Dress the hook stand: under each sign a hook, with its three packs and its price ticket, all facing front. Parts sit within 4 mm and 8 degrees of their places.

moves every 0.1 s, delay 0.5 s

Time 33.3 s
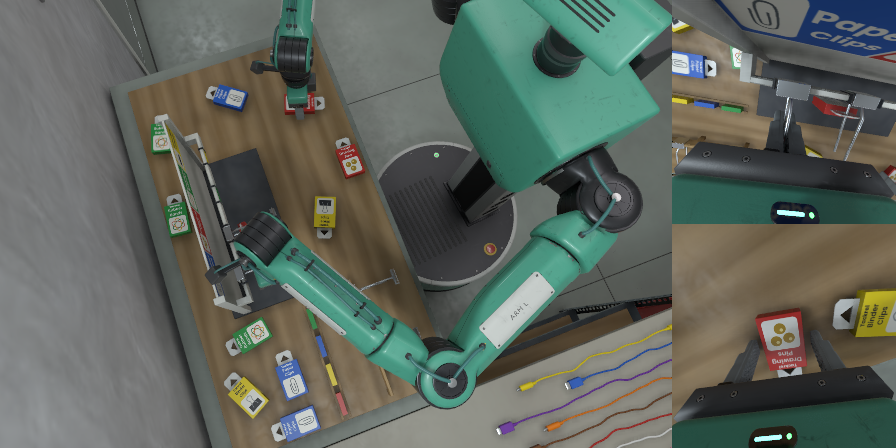C577 R476790397501600500495500600068e490714487 L460744283485599494464500593003e543712234

L502510500
L502509499
L502507500
L502505500
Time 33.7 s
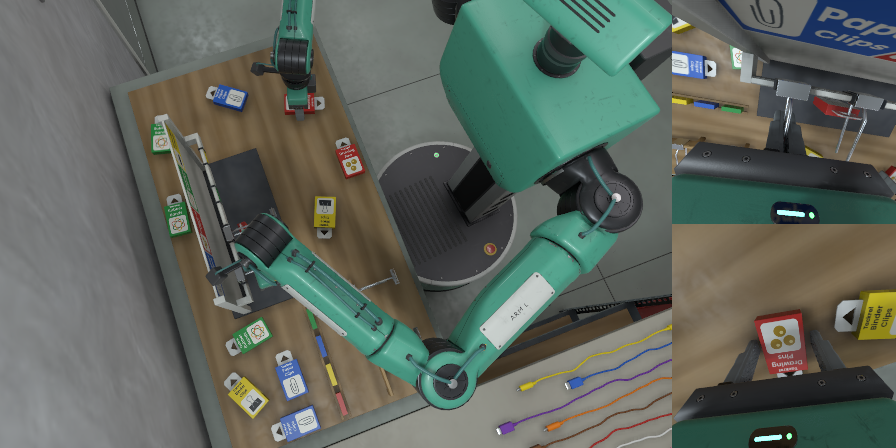C577 R476790397500600500495500600068e490715487 L460745282485599494464500593003e543712234

hold
hold
R502500500500500500481 L502500500500500499540
L502500500500500500540
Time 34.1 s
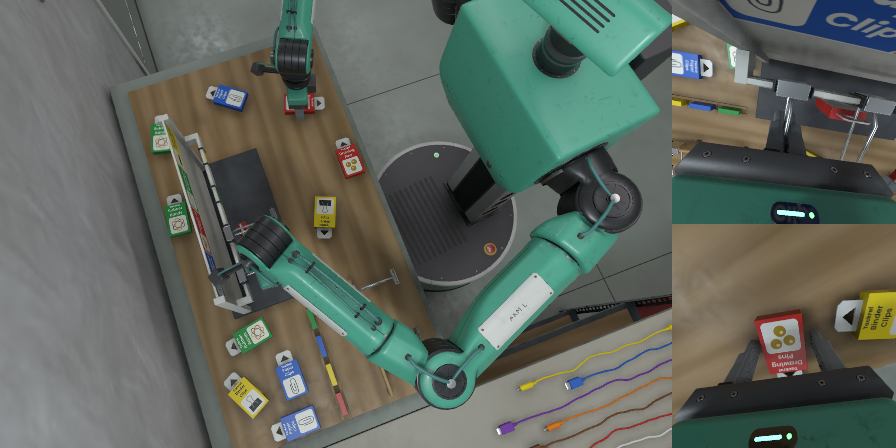C577 R476790397500600500495500600068e490715487 L460750282485599494464500593003e543715234

L502499500500500500540
L501499499500500500536
hold
R501500499500500500496
